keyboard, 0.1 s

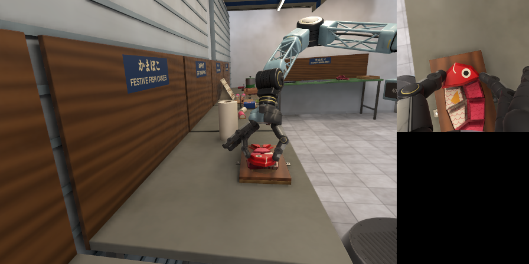R 204 303 782, -21 88 -42, -90 0 45, 74, tips 0 -50 176, 30 126 156, 0 47 178, -30 126 155. Base. Camera 1127, -2 26 97, 100 7 0

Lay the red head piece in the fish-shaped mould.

> d1 f4 s1 x15
